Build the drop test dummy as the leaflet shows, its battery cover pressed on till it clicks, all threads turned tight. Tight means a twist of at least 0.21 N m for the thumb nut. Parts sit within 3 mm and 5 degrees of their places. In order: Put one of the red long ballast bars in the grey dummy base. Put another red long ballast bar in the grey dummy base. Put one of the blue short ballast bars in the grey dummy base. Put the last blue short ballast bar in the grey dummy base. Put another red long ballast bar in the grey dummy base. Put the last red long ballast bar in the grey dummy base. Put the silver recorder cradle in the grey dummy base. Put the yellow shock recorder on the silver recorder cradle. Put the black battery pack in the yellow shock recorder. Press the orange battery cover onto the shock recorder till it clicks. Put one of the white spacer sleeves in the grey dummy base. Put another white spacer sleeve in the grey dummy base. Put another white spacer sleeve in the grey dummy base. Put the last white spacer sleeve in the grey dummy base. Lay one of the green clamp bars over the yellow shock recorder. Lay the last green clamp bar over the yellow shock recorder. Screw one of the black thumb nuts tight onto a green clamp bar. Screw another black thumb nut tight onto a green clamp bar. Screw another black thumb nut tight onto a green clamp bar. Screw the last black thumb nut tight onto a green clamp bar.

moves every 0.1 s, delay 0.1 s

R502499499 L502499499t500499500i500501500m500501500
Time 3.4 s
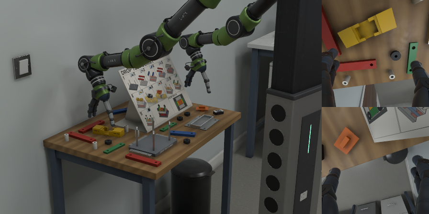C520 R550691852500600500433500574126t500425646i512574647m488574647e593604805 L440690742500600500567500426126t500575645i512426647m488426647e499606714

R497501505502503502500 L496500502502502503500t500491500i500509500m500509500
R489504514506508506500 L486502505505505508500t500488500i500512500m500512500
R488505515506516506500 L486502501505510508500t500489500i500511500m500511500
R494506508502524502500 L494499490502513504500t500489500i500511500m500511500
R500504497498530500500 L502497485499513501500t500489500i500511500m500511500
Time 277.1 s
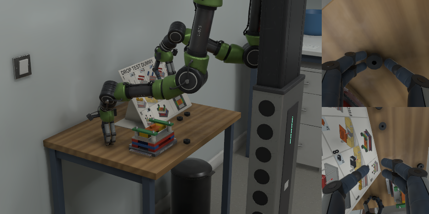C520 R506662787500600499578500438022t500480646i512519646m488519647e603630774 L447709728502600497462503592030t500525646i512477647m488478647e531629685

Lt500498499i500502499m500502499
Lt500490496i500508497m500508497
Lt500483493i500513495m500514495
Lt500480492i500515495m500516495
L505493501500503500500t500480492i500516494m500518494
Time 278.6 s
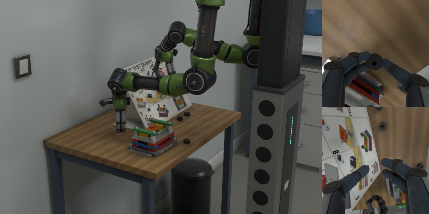C520 R506662787500600499578500438022t500480646i512519646m488519647e603630774 L460699736502600496491504600020t500518644i512483646m488481646e538630683

B500503509
B499510524
L500499499 B497518542
B496523555
B495526564
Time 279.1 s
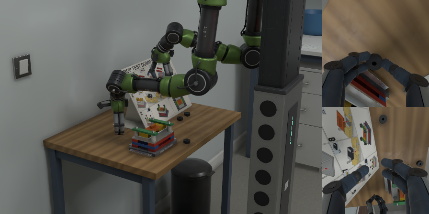C520 R501662779499600499582500443022t500480646i512519646m488519647e598630771 L458699726502600496485504599020t500519644i512483646m488481646e539630677

B495527566
B495525561
Lt500487495i500511496 B496520549
B498513533
B499505515
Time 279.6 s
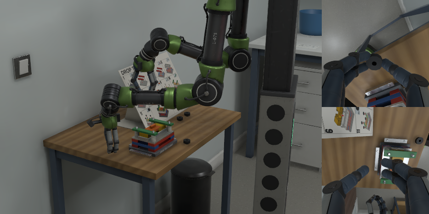C520 R485661744500600500593500462022t500480646i512519646m488519647e582630759 L455699682503600498464503593020t500519644i512483646m488481646e545630654

hold
hold
hold
hold
hold
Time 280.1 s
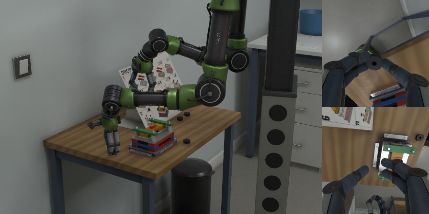C520 R484662742500600499593500465022t500480646i512519646m488519647e580630758 L455699679503600497462504592020t500519644i512483646m488481646e546630652

hold
hold
hold
hold
R518499503 L508489505
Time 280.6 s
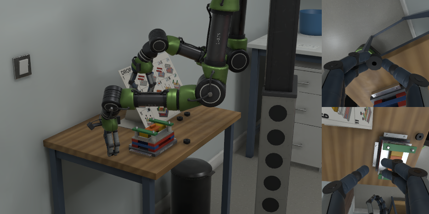C520 R484661741500600499594500465022t500480646i512519646m488519647e580630758 L455699679503600497462504592020t500519644i512483646m488481646e546630652

R535499505 L515478508500501500500
R549499507 L524464516500503500500
R551498508 L529456523500504500500
R537499506 L531455533500504500500
R520499503 L529461542500504500500
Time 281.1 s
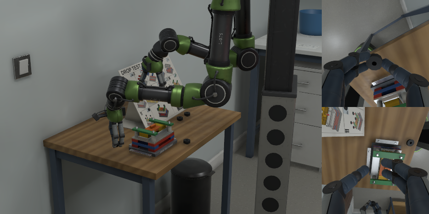C520 R496661743500600499593500465022t500480646i512519646m488519647e592629762 L461689683502600497464503593020t500519644i512483646m488481646e551630651

R506500501 L526474550500504499500
L525487555
L530497555
R501500500501500500500 L535502552
L532505542501501500500
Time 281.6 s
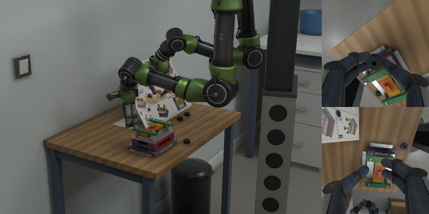C520 R501661744500600499594500465022t500480646i512519646m488519647e597628763 L472679703503600496468504595020t500519644i512483646m488481646e554630650

R502499500 L523507532
L512505519
L505503509
hold
hold
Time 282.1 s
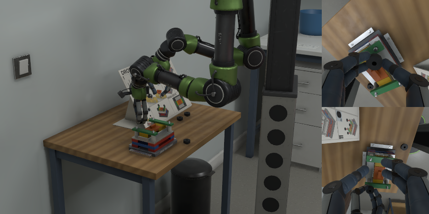C520 R501661744500600500594500465022t500480646i512519646m488519647e597628763 L481681716503600497469504595020t500519644i512483646m488481646e554630649

hold
hold
hold
Lt500488496i500512495
R502500499 L500500499
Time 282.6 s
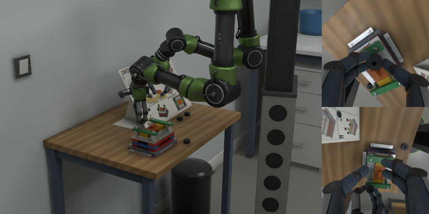C520 R501661744500600500594500465022t500480646i512519646m488519647e597628763 L481681716503600497469504595020t500519644i512483646m488481646e554630649

hold
hold
R501499499
Li500510497
hold
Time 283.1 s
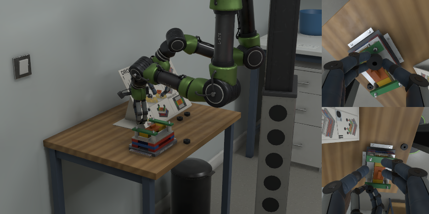C520 R501661743500600500594500465022t500480646i512519646m488519647e597628763 L481682716503600497469504595020t500519645i512484645m488482646e554630649

hold
L495502497501500498500
L490504494501500497500t500488496
L489506494501499497500m500513495
L494506496
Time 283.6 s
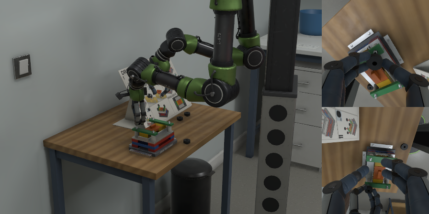C520 R501661743500600500594500465022t500480646i512519646m488519647e597628763 L479682715505600498469504595020t500519645i512483646m488482646e553630650

L499505499
L501504500
L501505500
L501505499
L501504499
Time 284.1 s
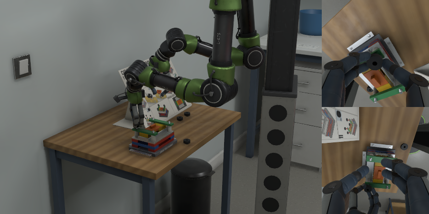C520 R501661743500600500594500465022t500480646i512519646m488519647e597628763 L478685714506600498468504595020t500519645i512483646m488482646e552630651

hold
hold
R510509499500507500500t500496500i500504500m500504500
R520520498499513500500t500491500i500509500m500509500 Lt500489497i500509497m500511496
R534533492499519499500i500509500m500509500
R542541485499522499500
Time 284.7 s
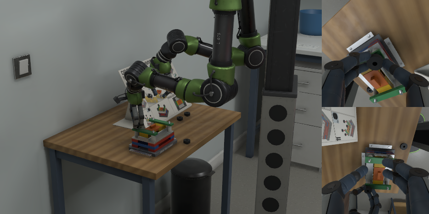C520 R503664743500600500591500459029t500476646i512522646m488522647e599628764 L478685714506600498468504595020t500520645i512484645m488482646e552630651

R547545481499526499500 Li500508497
R548547481499529499500
R544550480499530499500
R538552479499528498500
R528547479499522498500
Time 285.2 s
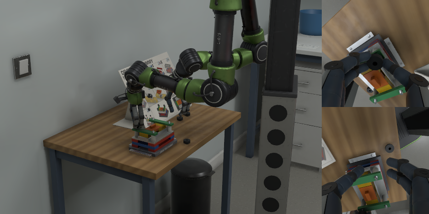C520 R521682736501600498570498429040t500471646i512528647m488528647e604625775 L478685714506600498468504595020t500520645i512484645m488482646e552630651

R519537482499515499500
R510523488499509499500
R505511493
hold
hold
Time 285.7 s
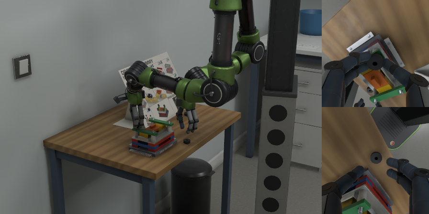C520 R529697730502600497553497415040t500471646i512528647m488528647e599626776 L478685714506600498468503595020t500520645i512484645m488482646e552630651

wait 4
R500500500
hold
hold
R500499499
hold
hold
hold
R501508500
